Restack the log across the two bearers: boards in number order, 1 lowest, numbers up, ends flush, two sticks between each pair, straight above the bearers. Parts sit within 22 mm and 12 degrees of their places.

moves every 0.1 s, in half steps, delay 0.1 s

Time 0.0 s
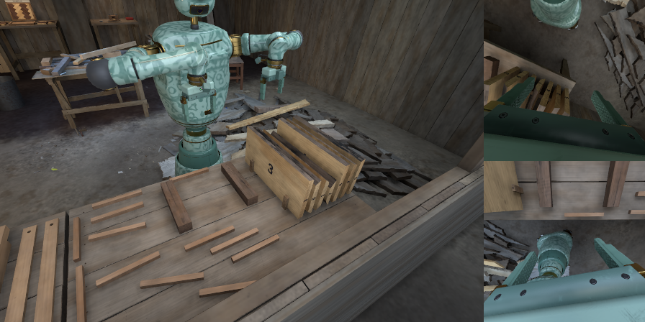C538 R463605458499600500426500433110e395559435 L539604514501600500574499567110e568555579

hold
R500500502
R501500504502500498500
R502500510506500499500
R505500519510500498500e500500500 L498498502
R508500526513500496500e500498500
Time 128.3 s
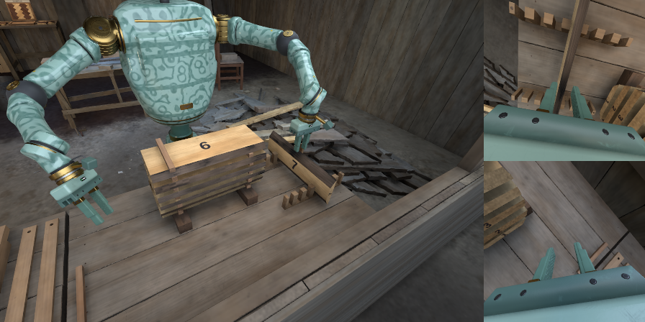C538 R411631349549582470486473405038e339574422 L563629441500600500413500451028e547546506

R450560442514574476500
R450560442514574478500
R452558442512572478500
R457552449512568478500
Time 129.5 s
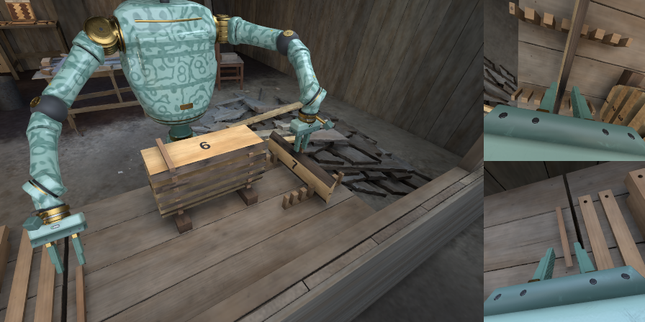C538 R394652330532577444413500450038e350585423 L563628441500600500413500451028e547546506

hold
R500502500 L500504502500502500500
R500510500 L500510502
R502526498 L500520502500502500500
R502542498 L500526500
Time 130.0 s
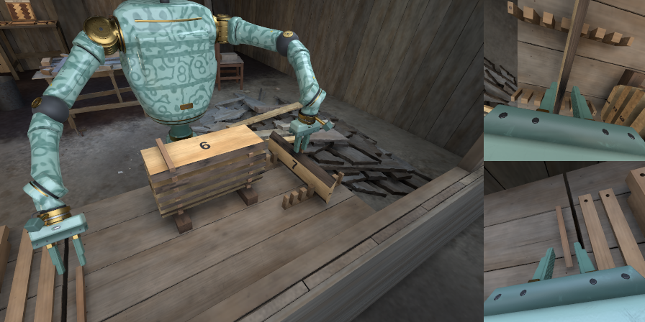C538 R394653330532577444413500450038e350585423 L563630442500600500413500452028e547546506

R502550500 L500530500
R500548502 L500530500
R498534502 L500530502
R498520502 L500528502
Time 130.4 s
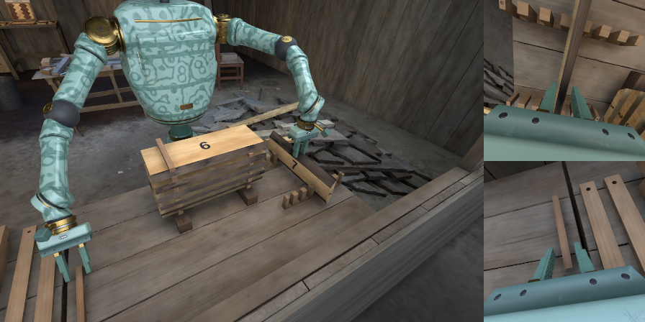C538 R395663329532577444413500450038e358589423 L563636441500600500412500452028e546550505

L500528502
R500500500500500500462 L500528500e489514490
R500498500 L500528500e490514488
L500526500
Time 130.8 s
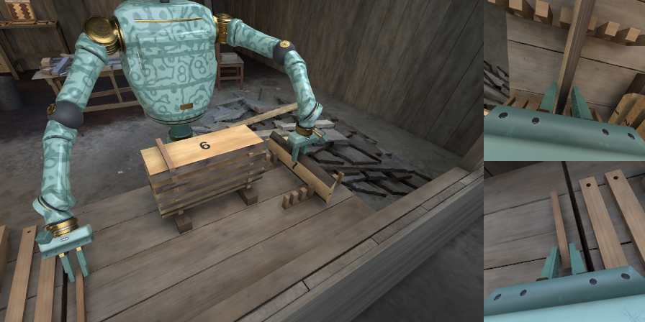C538 R395665329532577444413500450015e361589422 L563642442500600500412500452028e544554503

L500520502
L500510500
R500500500 L500502500
hold
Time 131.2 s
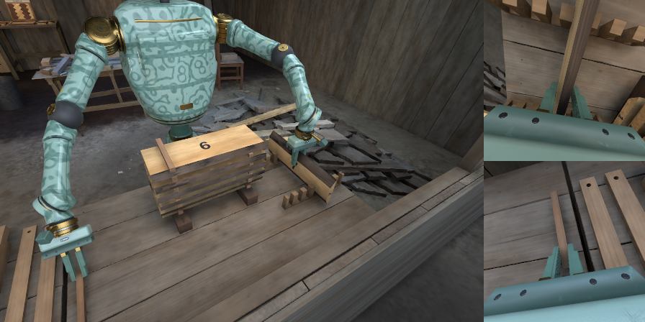C538 R395665329532577444413500450015e360589422 L563646442500600500412500452028e543557502

hold
hold
L500500500500500500472
hold
hold
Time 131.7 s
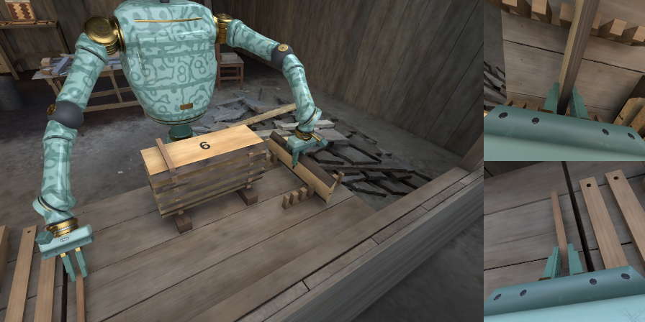C538 R395665329532577444413500450015e361589422 L563646442500600500412500452020e543557502

hold
hold
hold
R500490500
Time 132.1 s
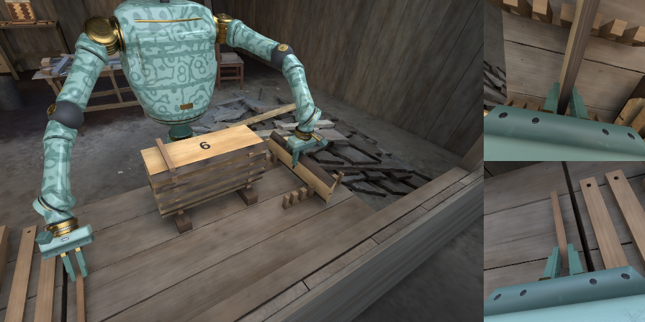C538 R395665329532577444413500450015e361589422 L563646442501600501412501452020e542557502

R500476500
R502442502
R505408507
R521386523
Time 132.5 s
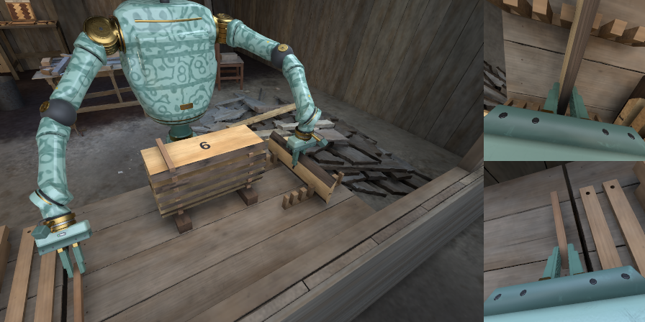C538 R395654330532577444413500450015e351586423 L563646442500600501412501452020e542557502

R538378542
R554384559
R564392567
R568398571
